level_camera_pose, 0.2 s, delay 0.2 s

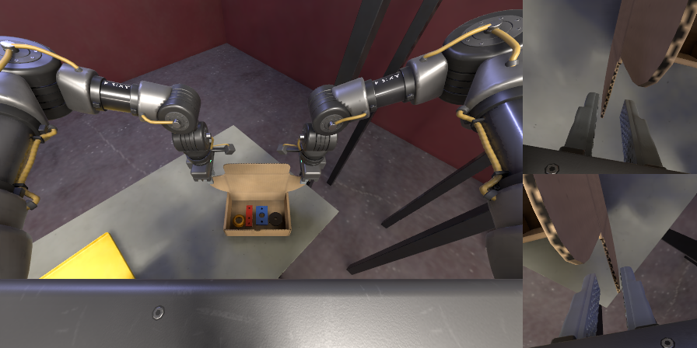R 142 552 360, 0 100 8, 0 -8 100, 22. L -172 552 360, 0 100 8, 0 8 -100, 22. Base. Head 0 56. Camera 763, 0 83 56, 100 0 0
R535638340500600508500492600022 L457638340500600508500508400022 B500500500 E500500

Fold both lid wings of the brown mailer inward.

R535641340500600509500491600000 L457641341500600509500509400000
